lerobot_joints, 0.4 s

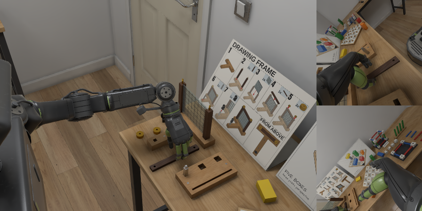R joints 9 72 9 131 -114 56 -69, 469 -267 349, 46 81 -37, 78 -57 -26, 96, tips 15 -12 123, 21 106 124, 4 106 125, -13 107 122, -28 104 102. L joints 45 37 -34 66 83 -83 -72, 532 261 43, 0 1 -100, -16 99 1, 42, tips 15 -18 124, 23 -75 125, 6 -75 125, -10 -40 66, -22 -39 60. Torso joints 443. Base. Camera 199 -535 1052, 24 70 -68, 94 -33 -1
{"right_j1.pos": 8.9, "right_j2.pos": 72.1, "right_j3.pos": 9.4, "right_j4.pos": 130.6, "right_j5.pos": -113.9, "right_j6.pos": 55.8, "right_j7.pos": -68.6, "right_grip.pos": 100, "right_thumb_x.pos": 14.9, "right_thumb_y.pos": -12.0, "right_thumb_z.pos": 123.1, "right_index_x.pos": 21.1, "right_index_y.pos": 105.6, "right_index_z.pos": 124.2, "right_middle_x.pos": 3.9, "right_middle_y.pos": 106.3, "right_middle_z.pos": 125.3, "right_ring_x.pos": -12.5, "right_ring_y.pos": 106.7, "right_ring_z.pos": 121.6, "right_little_x.pos": -28.1, "right_little_y.pos": 104.4, "right_little_z.pos": 102.2, "left_j1.pos": 45.0, "left_j2.pos": 36.5, "left_j3.pos": -34.1, "left_j4.pos": 65.9, "left_j5.pos": 82.8, "left_j6.pos": -82.8, "left_j7.pos": -72.0, "left_grip.pos": 44, "left_thumb_x.pos": 15.1, "left_thumb_y.pos": -18.4, "left_thumb_z.pos": 124.2, "left_index_x.pos": 23.5, "left_index_y.pos": -75.5, "left_index_z.pos": 125.1, "left_middle_x.pos": 6.2, "left_middle_y.pos": -75.1, "left_middle_z.pos": 125.3, "left_ring_x.pos": -9.8, "left_ring_y.pos": -40.1, "left_ring_z.pos": 65.9, "left_little_x.pos": -21.5, "left_little_y.pos": -39.1, "left_little_z.pos": 59.7, "t1.pos": 442.9, "forward.pos": 0.0, "left.pos": 0.0, "turn_left.pos": 0.0}

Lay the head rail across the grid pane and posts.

{"right_j1.pos": 9.0, "right_j2.pos": 72.1, "right_j3.pos": 9.2, "right_j4.pos": 130.5, "right_j5.pos": -113.9, "right_j6.pos": 55.7, "right_j7.pos": -68.6, "right_grip.pos": 100, "right_thumb_x.pos": 14.9, "right_thumb_y.pos": -12.0, "right_thumb_z.pos": 123.1, "right_index_x.pos": 21.1, "right_index_y.pos": 105.6, "right_index_z.pos": 124.3, "right_middle_x.pos": 3.9, "right_middle_y.pos": 106.3, "right_middle_z.pos": 125.3, "right_ring_x.pos": -12.6, "right_ring_y.pos": 106.7, "right_ring_z.pos": 121.6, "right_little_x.pos": -28.2, "right_little_y.pos": 104.3, "right_little_z.pos": 102.2, "left_j1.pos": 44.4, "left_j2.pos": 35.8, "left_j3.pos": -33.9, "left_j4.pos": 64.0, "left_j5.pos": 83.0, "left_j6.pos": -82.0, "left_j7.pos": -73.6, "left_grip.pos": 40, "left_thumb_x.pos": 15.1, "left_thumb_y.pos": -22.4, "left_thumb_z.pos": 123.7, "left_index_x.pos": 23.4, "left_index_y.pos": -74.5, "left_index_z.pos": 125.0, "left_middle_x.pos": 6.2, "left_middle_y.pos": -73.1, "left_middle_z.pos": 124.8, "left_ring_x.pos": -9.8, "left_ring_y.pos": -40.2, "left_ring_z.pos": 65.4, "left_little_x.pos": -21.8, "left_little_y.pos": -39.0, "left_little_z.pos": 59.8, "t1.pos": 442.9, "forward.pos": 0.0, "left.pos": 0.0, "turn_left.pos": 0.0}
